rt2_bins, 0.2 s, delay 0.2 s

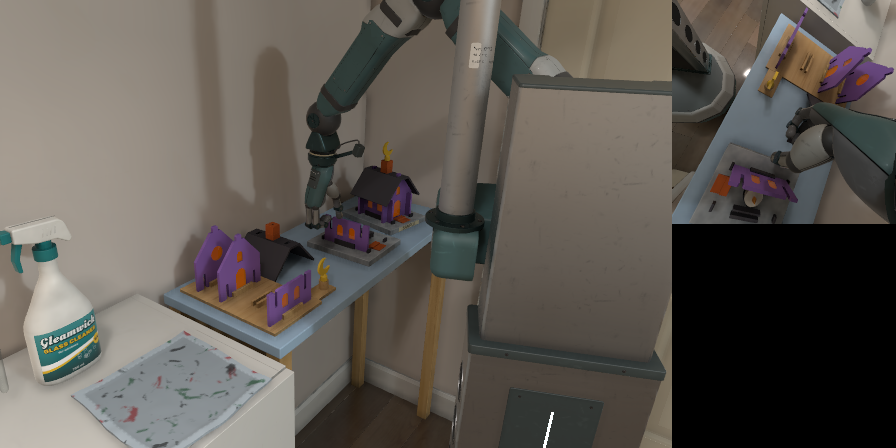R 290 430 105, 47 -37 -80, -61 52 -60, 14, tips 15 39 124, 23 67 96, 5 69 102. Base. Camera -836 202 582, 90 18 -40, 21 -98 2

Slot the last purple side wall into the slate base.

0 91 132 128 127 129 84 220 128 128 128 128 128 128 128 128 128 128 128 128
